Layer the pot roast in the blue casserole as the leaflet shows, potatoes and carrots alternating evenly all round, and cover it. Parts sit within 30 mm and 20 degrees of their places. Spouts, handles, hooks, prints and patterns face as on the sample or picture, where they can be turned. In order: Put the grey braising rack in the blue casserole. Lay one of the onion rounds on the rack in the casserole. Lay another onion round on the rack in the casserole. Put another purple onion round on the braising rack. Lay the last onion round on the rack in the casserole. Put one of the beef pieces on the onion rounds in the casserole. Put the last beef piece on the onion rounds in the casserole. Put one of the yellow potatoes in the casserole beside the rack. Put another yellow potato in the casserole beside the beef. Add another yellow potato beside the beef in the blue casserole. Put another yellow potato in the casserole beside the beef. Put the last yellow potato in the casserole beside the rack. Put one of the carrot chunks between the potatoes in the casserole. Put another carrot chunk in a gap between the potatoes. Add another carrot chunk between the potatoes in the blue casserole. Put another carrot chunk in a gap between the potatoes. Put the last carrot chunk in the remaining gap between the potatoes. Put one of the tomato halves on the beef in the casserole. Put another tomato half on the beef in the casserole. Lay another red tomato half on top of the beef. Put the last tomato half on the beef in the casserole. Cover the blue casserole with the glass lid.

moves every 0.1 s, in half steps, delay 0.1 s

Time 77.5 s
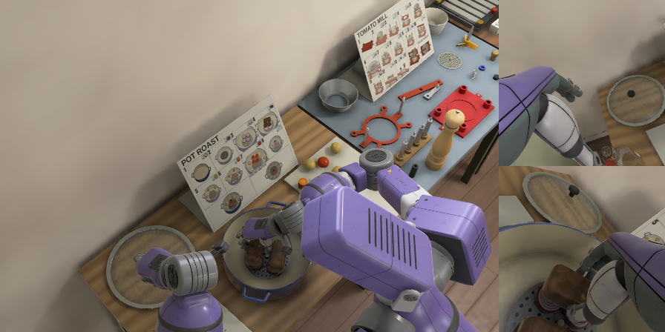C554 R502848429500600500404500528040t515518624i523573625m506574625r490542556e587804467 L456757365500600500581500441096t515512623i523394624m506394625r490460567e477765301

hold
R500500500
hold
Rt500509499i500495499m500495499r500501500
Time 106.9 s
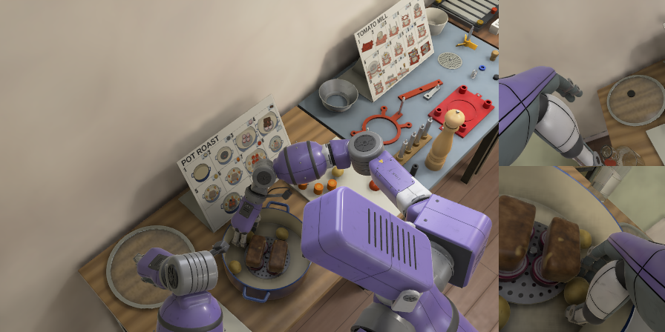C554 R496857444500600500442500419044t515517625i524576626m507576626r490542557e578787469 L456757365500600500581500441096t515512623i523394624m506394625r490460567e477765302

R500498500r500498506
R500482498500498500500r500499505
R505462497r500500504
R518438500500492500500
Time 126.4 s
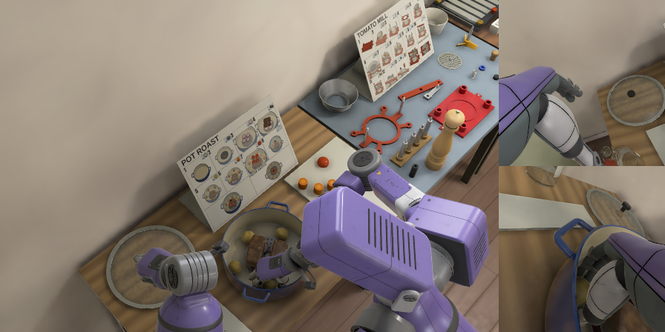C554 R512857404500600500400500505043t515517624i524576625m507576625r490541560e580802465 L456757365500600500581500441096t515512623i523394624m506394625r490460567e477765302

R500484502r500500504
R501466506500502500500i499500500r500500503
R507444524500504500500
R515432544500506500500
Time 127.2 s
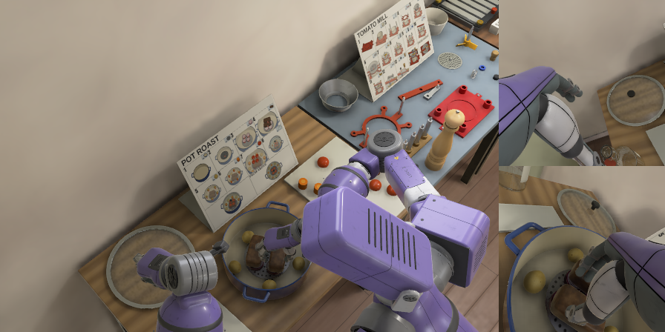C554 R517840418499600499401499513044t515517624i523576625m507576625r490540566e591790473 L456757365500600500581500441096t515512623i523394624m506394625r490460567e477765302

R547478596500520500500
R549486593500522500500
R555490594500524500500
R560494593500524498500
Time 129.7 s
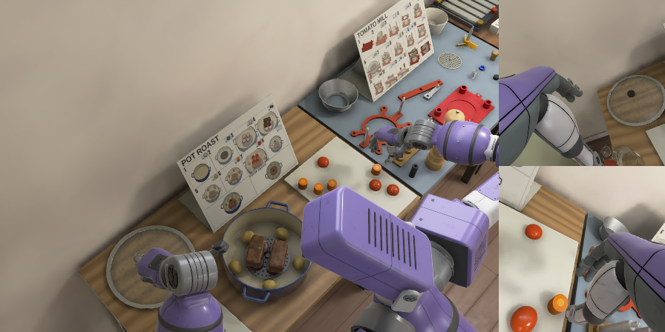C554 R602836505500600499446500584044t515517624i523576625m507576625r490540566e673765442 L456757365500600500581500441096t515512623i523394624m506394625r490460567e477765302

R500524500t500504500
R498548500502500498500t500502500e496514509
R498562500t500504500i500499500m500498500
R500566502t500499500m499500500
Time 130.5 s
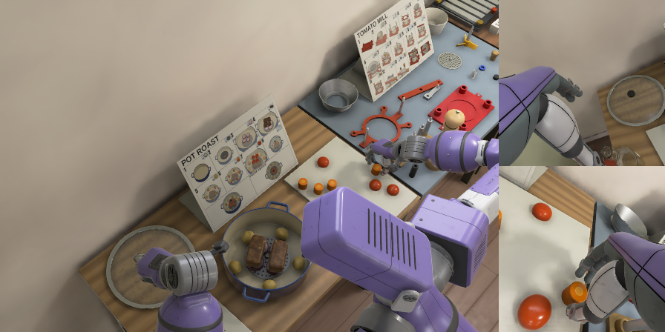C554 R602852505501600500446500584039t515519624i523574625m506574625r490540566e670769447 L456757365500600500581500441096t515512623i523394624m506394625r490460567e477765302

hold
hold
Rt500505500i500496500m500495500
hold
Rt500505500i500496500m500495500
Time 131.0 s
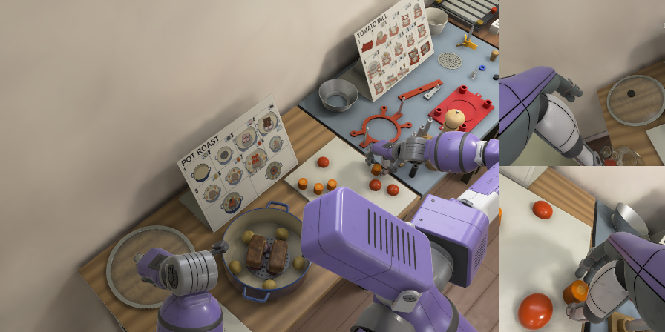C554 R602854505500600500446500584035t515521624i523572625m506572625r490540566e669769447 L456757365500600500581500441096t515512623i523394624m506394625r490460567e477765302

Rt500504500i500496500m500495500
Rt500504500i500496500m500495500
Rt500504500i500496500m500495500
Rt500499500i500496500m500499500
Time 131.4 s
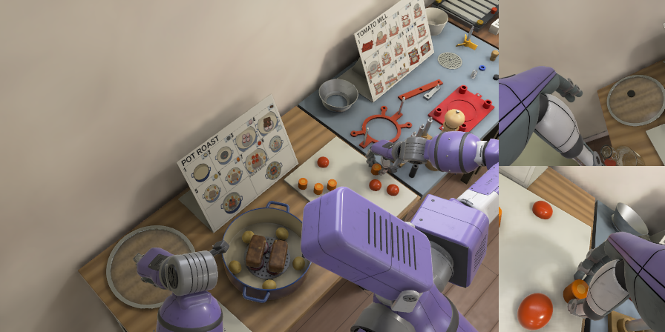C554 R602854505500600500446500584026t515526624i523567625m506566626r490540566e669769447 L456757365500600500581500441096t515512623i523394624m506394625r490460567e477765302

Rt500501500i501500500m500499500
Rt500506499i500499500m500497499r500500499
Rt501510498i500498499m500496498r500500497
R498486500t501507498
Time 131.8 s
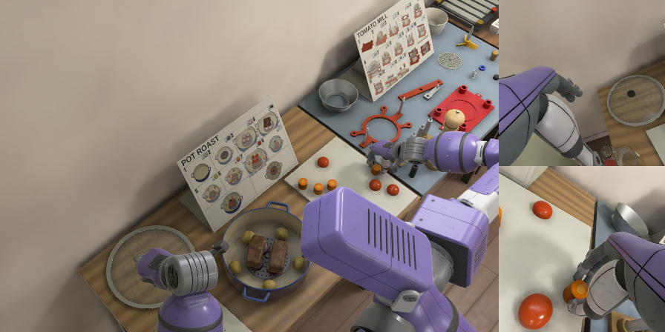C554 R602854505501600500446500584024t515526625i524566625m506565626r490541565e669769447 L456757365500600500581500441096t515512623i523394624m506394625r490460567e477765302

R492462498500502502500t500507498i499496499m500495498r500500497
R484448497r500500497
R476450497498504500500t500507499
R476466497r500500497
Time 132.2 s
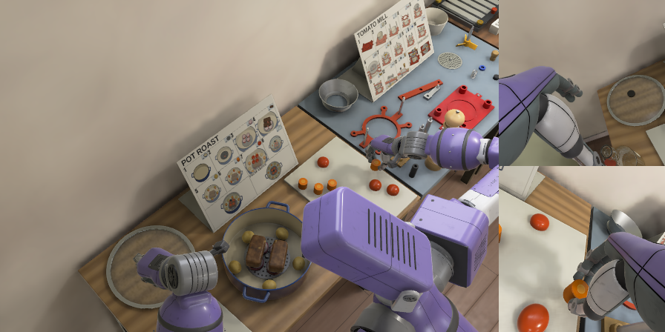C554 R599846504500600500447500585023t515527624i523565625m507565625r490541561e670768446 L456757365500600500581500441096t515512623i523394624m506394625r490460567e477765302

R488484499r500501498e500506502
Rt500508498r500501498
R500500500
Rt501509498r500501498
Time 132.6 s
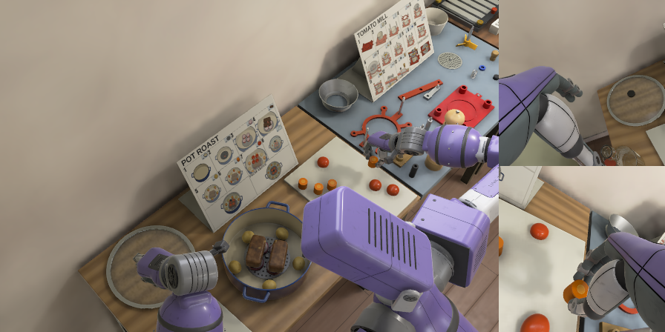C554 R597842504500600500448500586023t515527624i523565625m507565625r490541559e670768446 L456757365500600500581500441096t515512623i523394624m506394625r490460567e477765302

R486492497502502500500
R465478492502504500500
R439466487500508500500
R416462482500512500500t500509498
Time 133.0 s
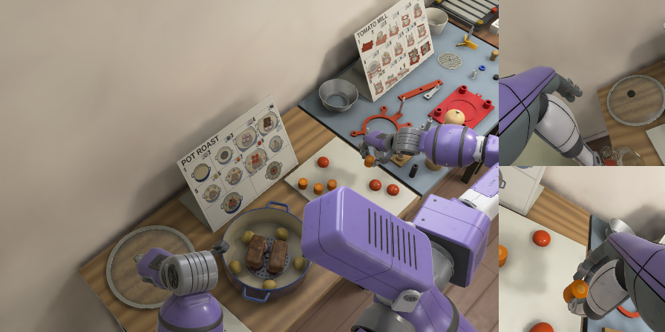C554 R594840503500600500450500586023t515527624i523565625m507565625r490542557e669769448 L456757365500600500581500441096t515512623i523394624m506394625r490460567e477765302

R403466477500516500500t500510498i500496499r500501499
R394472471500518500500
R395480467500520500500
R397486463500520500500
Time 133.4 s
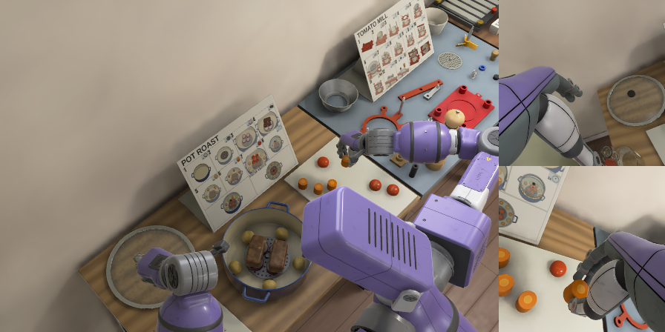C554 R571833498500600500461500592023t515527624i524565625m507565625r490543556e657772460 L456757365500600500581500441096t515512623i523394624m506394625r490460567e477765302

R394492459500522500500
R395496455500522500500e380520552
R402498452500522500500e377516539
R403498448502522500500e371514527
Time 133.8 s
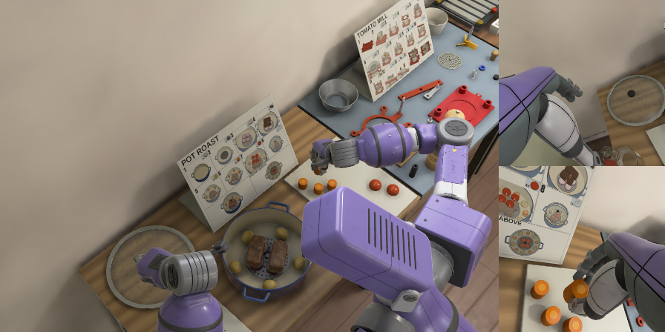C554 R551831490500600500475500597023t515527624i524565625m507565625r490543556e634777472 L456757365500600500581500441096t515512623i523394624m506394625r490460567e477765302

R404500444500524500500e366514516
R406500441500524500500e366512504
R409500437500522500500e369510492
R409500431500522500500e367500479
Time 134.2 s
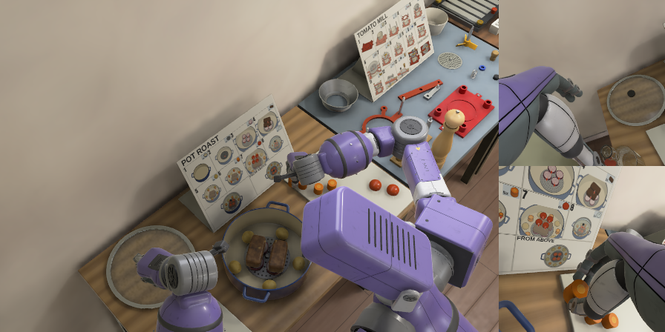C554 R531831478500600500492500600023t515527624i524565625m507565625r490543556e605780476 L456757365500600500581500441096t515512623i523394624m506394625r490460567e477765302

R413500428500522500500e375480471
R416502424500522500500e376464459
R420508425500520500500e382460448
R421512421500518502500e389458437
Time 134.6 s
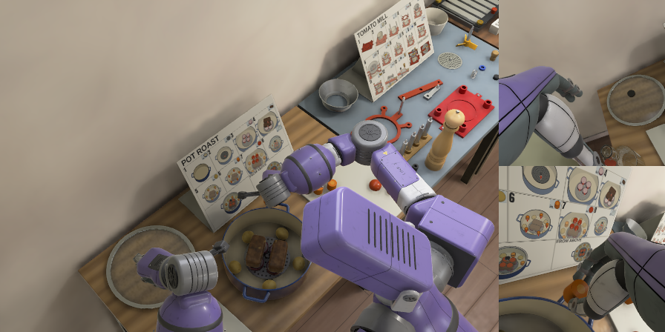C554 R512831463500600500509500600023t515527624i524565625m507565625r490543556e577777470 L456757365500600500581500441096t515512623i523394624m506394625r490460567e477765302

R426520418500518502500e397464428
R430528419500518500500e403486420
R437542423500516500500e417518421
R445558431500512502500e434542426
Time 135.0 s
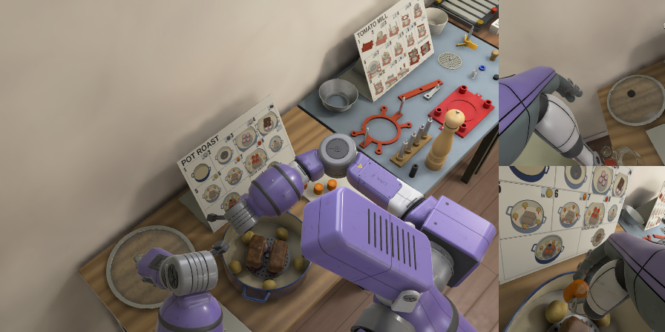C554 R494837444500600501524499597023t515527624i524565625m507565625r490543556e554770454 L456757365500600500581500441096t515512623i523394624m506394625r490460567e477765302

R457570442500508502500e452550436
R472572461500504500500e468550450
R486560481500502500500e482538468
R493544492
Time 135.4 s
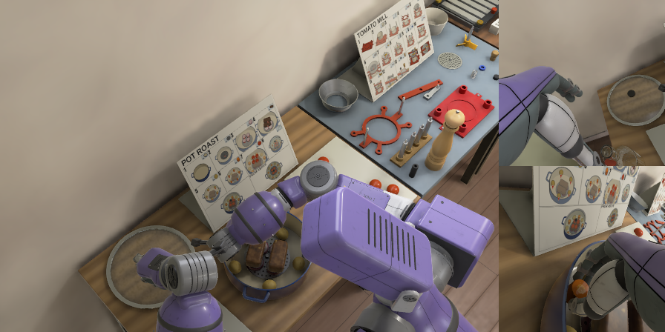C554 R486851433500600501530499595023t515527624i524565625m507565625r490543556e543780440 L456757365500600500581500441096t515512623i523394624m506394625r490460567e477765302

R498524498500500502500
R500512498
hold
hold
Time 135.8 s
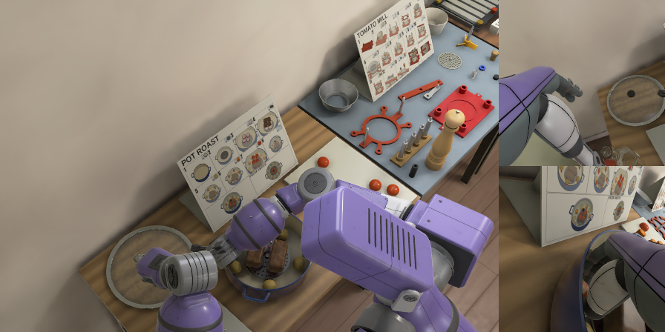C554 R486856433500600501530500595023t515527624i524565625m507565625r490543556e542784438 L456757365500600500581500441096t515512623i523394624m506394625r490460567e477765302

Rt501505499i500498499m500498499
Rt500499500i500499500m500499500
Ri500501500m500501500
Rt500498500i500502500m500502500
Rt500498500i500503500m500503500
Rt500497500i500503500m500503500
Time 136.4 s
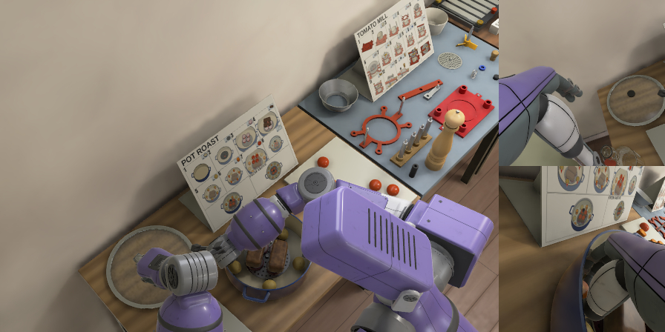C554 R486856433499600500530500595027t515525624i524567625m507567625r490543556e542784438 L456757365500600500581500441096t515512623i523394624m506394625r490460567e477765302

Ri500503500m500503500r500499502
Rr500498506
Rr500497507
Rr500498506
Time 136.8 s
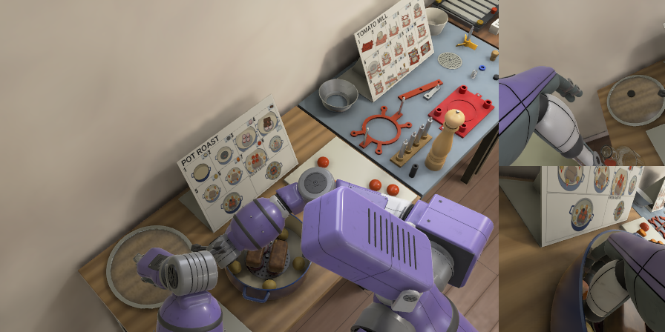C554 R486856433499600501530500595033t515523624i524570625m507570625r490541560e542784438 L456757365500600500581500441096t515512623i523394624m506394625r490460567e477765302

R500492502r500499504
R500476502i499500500
R508456508r500500502
R521440517
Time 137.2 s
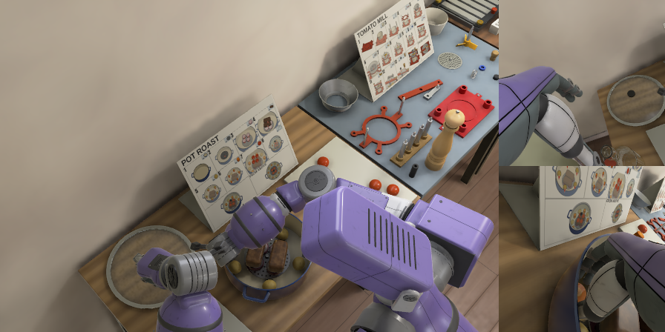C554 R486852433499600501530500595033t515522624i524571625m507570625r490540565e542783438 L456757365500600500581500441096t515512623i523394624m506394625r490460567e477765302

R538434533500498500500
R556442545500494500500e549450566
R568452556500492498500e563434569
R577464562498492498500e570444566
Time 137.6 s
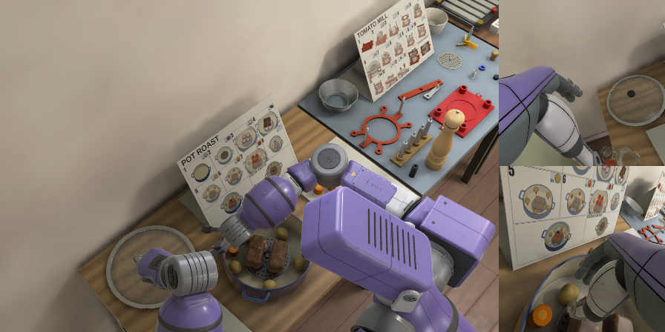C554 R493841439499600501528500596033t515522624i523571625m507570625r490540566e549774449 L456757365500600500581500441096t515512623i523394624m506394625r490460567e477765302

R581476563498492498500e578462564
R582486565500490498500e585480561
R580492564500490500500e592486557
R580496564500490500500e596488549
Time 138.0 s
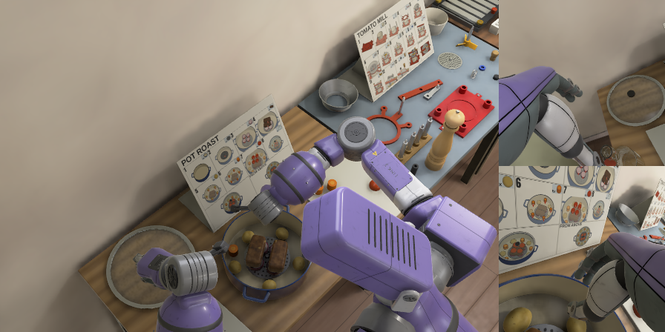C554 R512835454499600501520500598033t515522624i523571625m507570625r490540566e567765463 L456757365500600500581500441096t515512623i523394624m506394625r490460567e477765302

R580498564500490498500e599492544
R581500563500490498500e601498534
R580502564500492500500e605498527
R582502565500492500500e614512523
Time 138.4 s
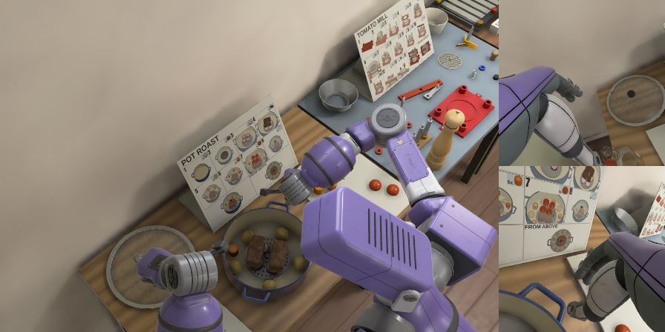C554 R530834468499600500513500599033t515522624i523571625m507570625r490540566e588763473 L456757365500600500581500441096t515512623i523394624m506394625r490460567e477765302

R580504564500490498500e615520515
R577504562500492498500e610514503
R570506556500494500500e597512497
R553508540500496500500
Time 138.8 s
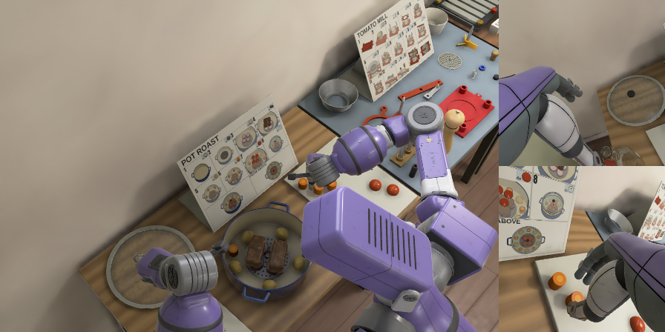C554 R545835480500600500507500600033t515522624i523571625m507570625r490540566e613766476 L456757365500600500581500441096t515512623i523394624m506394625r490460567e477765302

R533508526
R514504511
R502502502
hold
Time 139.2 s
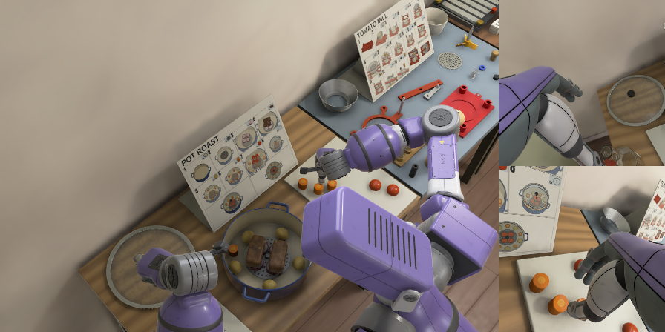C554 R553836486500600500505500600033t515522624i523571625m507570625r490540566e623768475 L456757365500600500581500441096t515512623i523394624m506394625r490460567e477765302

R500500500
R500512500500498500500t500497500i500504500m500504500
R500536500
R502558502
R500570502
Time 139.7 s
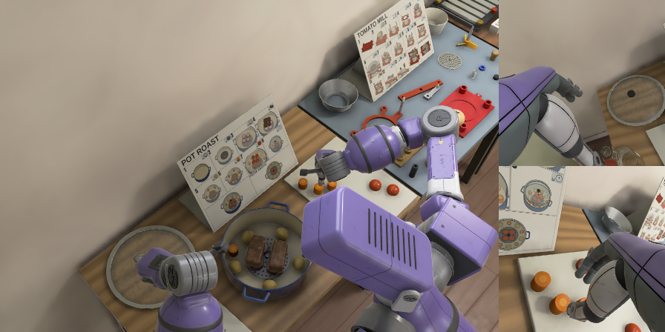C554 R553840486500600500504500600038t515520624i523574625m507573625r490540566e623769475 L456757365500600500581500441096t515512623i523394624m506394625r490460567e477765302

R500562500e479514504
R500546498
R500524500
hold
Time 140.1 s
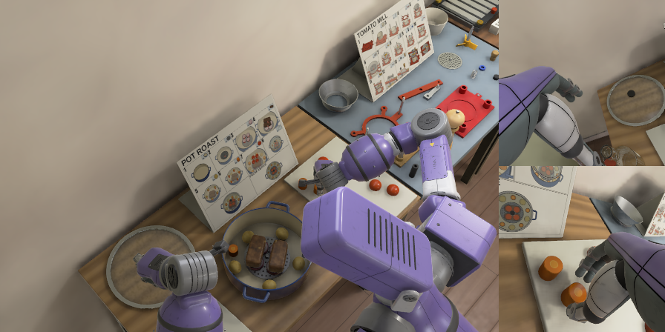C554 R553853486500600500504500600040t515520624i523575625m507574625r490540566e619773476 L456757365500600500581500441096t515512623i523394624m506394625r490460567e477765302

hold
hold
Rt500506500i500496500m500495500
hold
Rt500506500i500496500m500495500
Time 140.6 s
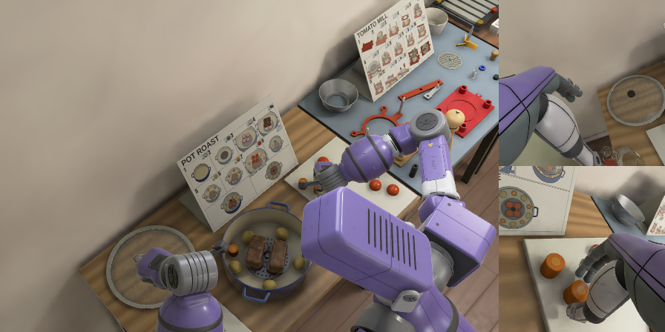C554 R553854486500600500504500600038t515521625i523574625m507573625r490540566e619773476 L456757365500600500581500441096t515512623i523394624m506394625r490460567e477765302

Rt500505500i500496500m500494500
Rt500504500i500496500m500495500
Rt500505500i500496500m500494500
Rt500500499i500496500m500500499
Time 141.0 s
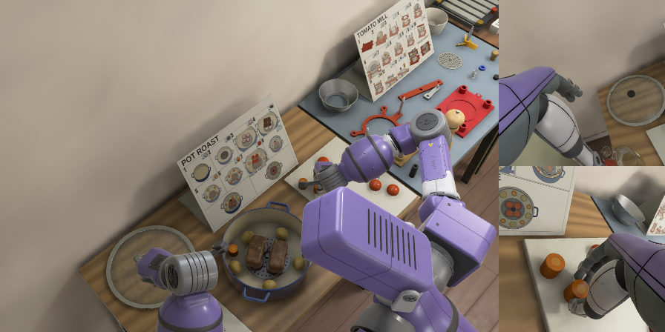C554 R553854486500600500504500600026t515527625i523568625m507567626r490540566e619773476 L456757365500600500581500441096t515512623i523394624m506394625r490460567e477765302

Ri500495500
Rt500506499i500499500m499496499
Rt501512498i500499499m499493499r500500497
R498488498t501508499i500501499m500496499
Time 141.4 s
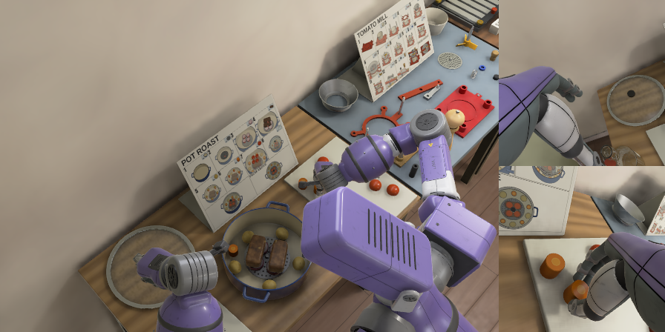C554 R553854486500600500504500600025t515526624i524565626m507566625r490540566e619773476 L456757365500600500581500441096t515512623i523394624m506394625r490460567e477765302

R495464495500498498500t501508498i500498499m500496498r500500497
R492448490m500495498r500500497
R489448483500496500500r500500497
R489462483
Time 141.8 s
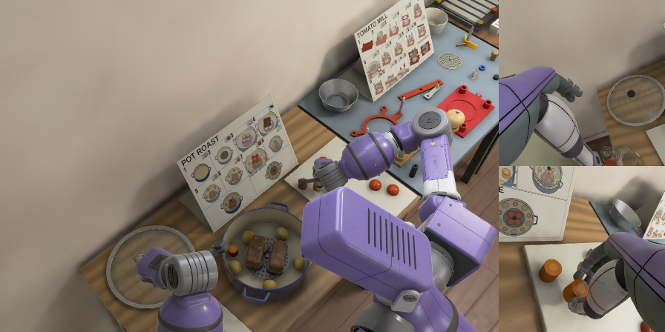C554 R552847485500600500504500600023t515528624i524567625m506566626r490540562e619771476 L456757365500600500581500441096t515512623i523394624m506394625r490460567e477765302

Rr500501498
R497496497r500501498
R500500500498498500500t500508498m500494498
R500500500i499497499r500501498
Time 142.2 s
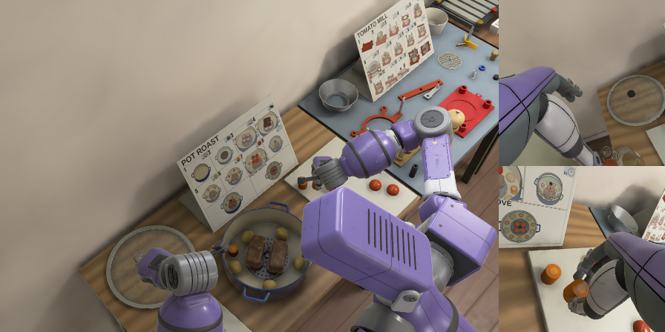C554 R551842483500600500502500600023t515528624i524567625m506566626r490541560e619770476 L456757365500600500581500441096t515512623i523394624m506394625r490460567e477765302

R500500500500500500500
R494492490500498500500r500501499
R483476476500494500500e485482503
R469464456500486500500t500509498r500501499
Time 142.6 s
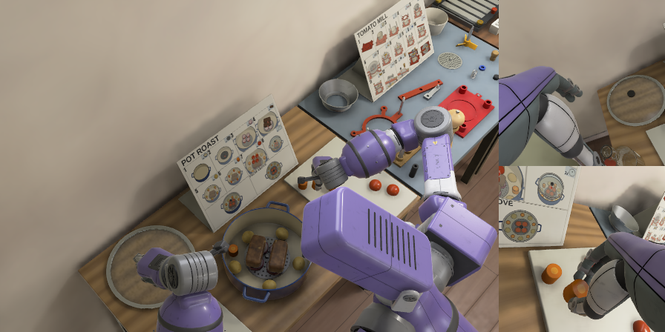C554 R550842482500600500501500600023t515528624i524566625m506566625r490542557e619770476 L456757365500600500581500441096t515512623i523394624m506394625r490460567e477765302

R457458435500480500500
R448464421500474500500
R443474416500472500500i500497500m500494498e433480500
R441482413500470500500e420478493
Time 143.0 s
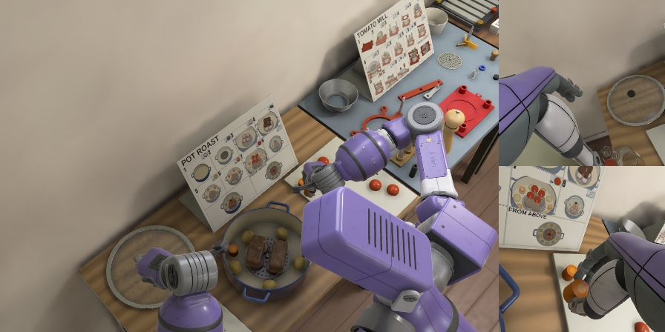C554 R542834470500600500487500599023t515528624i524566625m506566625r490543557e611766476 L456757365500600500581500441096t515512623i523394624m506394625r490460567e477765302

R441488413500468500500t499509498r500500499e422484491
R441494413498466500500i499496499e421486485
R441496413498466500500
R441500413500466500500
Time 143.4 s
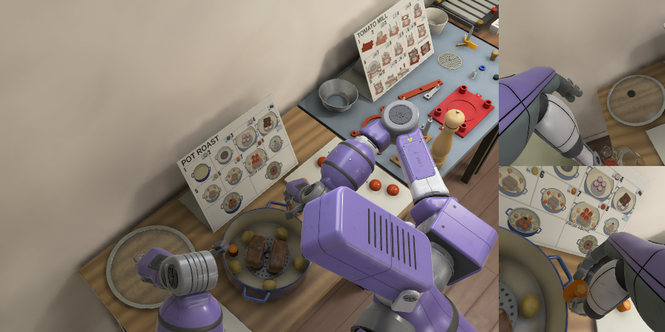C554 R529831451500600500464500593023t515528624i524566625m507566626r490543556e593762474 L456757365500600500581500441096t515512623i523394624m506394625r490460567e477765302

R441504415500466500500
R441510413498466502500e421500467
R443516414498468502500e426502465
R443524414500470500500e423514459
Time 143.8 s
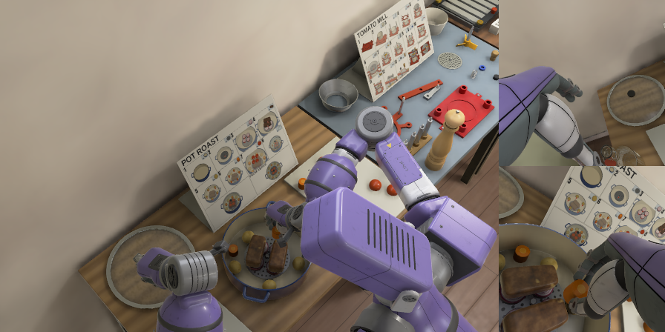C554 R518832435501600500444500583023t514528624i524566625m507566625r490543556e576761468 L456757365500600500581500441096t515512623i523394624m506394625r490460567e477765302

R444532418500472500500e426524455
R449544425500476502500e437530460
R454560431500480502500e440540456
R466568448500486502500e455548464
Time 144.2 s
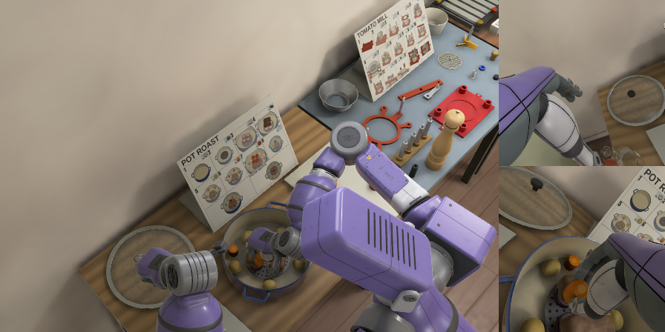C554 R504839415501600500426500567023t514528624i524566625m507566625r490543556e560766458 L456757365500600500581500441096t515512623i523394624m506394625r490460567e477765302

R478568469500490500500t501510498m499493497e471542475
R489556485
R497540495
R500524498498500502500
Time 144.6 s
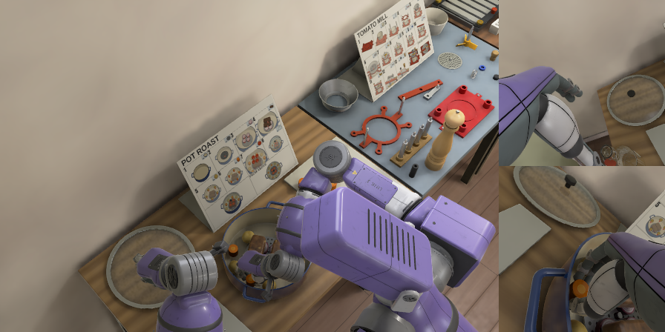C554 R499852407501600501421500561023t515528624i523566625m506565625r490543556e552775452 L456757365500600500581500441096t515512623i523394624m506394625r490460567e477765302

hold
hold
hold
hold
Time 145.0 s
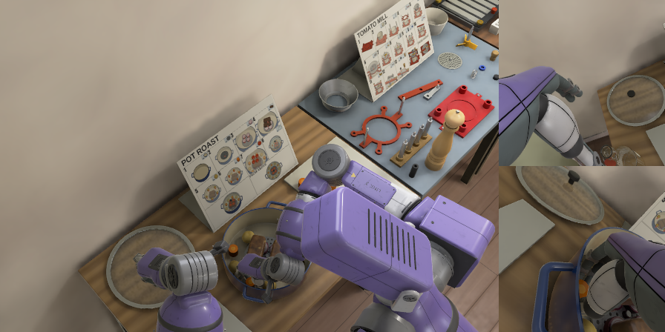C554 R499856406500600500421500561023t515528625i523566625m506565625r490543556e552777452 L456757365500600500581500441096t515512623i523394624m506394625r490460567e477765302

hold
Rt500505499i500499500m500497499
Rt499500500i500499500m500499500
Rt500499500i500501500m500501500
Rt500498500i500502500m500502500
Rt500498500i500503500m500502500
Rt500498500i500503500m500503500
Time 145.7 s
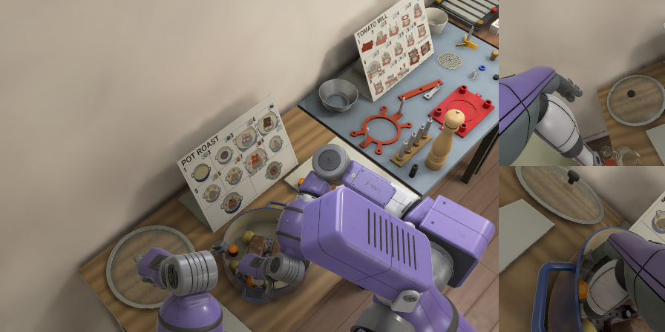C554 R499856406500600500421500561026t515525625i524567625m506567625r490543556e552777452 L456757365500600500581500441096t515512623i523394624m506394625r490460567e477765302

Rt500497500m500503500r500499502
Rr500499505
Rt500499500i500501500r500499505
Rr500499505
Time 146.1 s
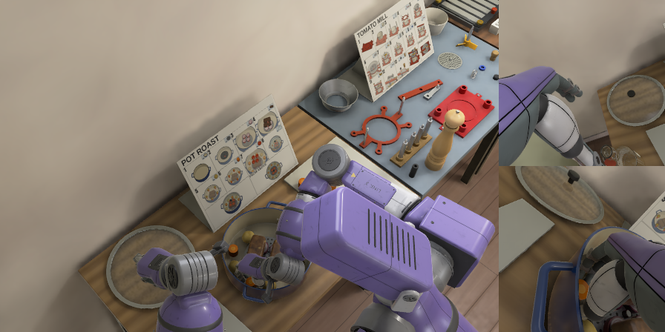C554 R499856406500600500421500561031t515523625i524570625m506570625r490542557e552777452 L456757365500600500581500441096t515512623i523394624m506394625r490460567e477765302

R500490502r500499505
R502474502r500499505
R512454513
R523438527e531450529
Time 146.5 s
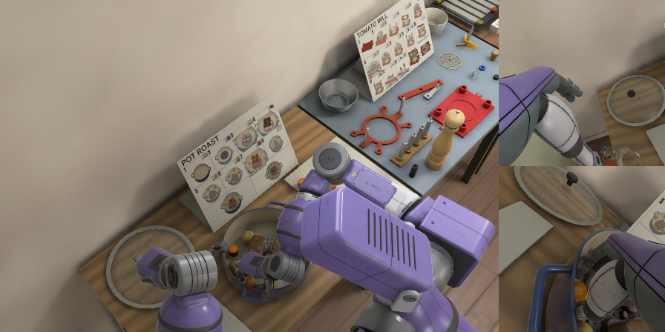C554 R499853407500600500421500561033t515523625i524571625m506570625r490541564e552776452 L456757365500600500581500441096t515512623i523394624m506394625r490460567e477765302

R538434549500498500500
R551442566
R561454579500498500500e597462562
R564470581e605470554
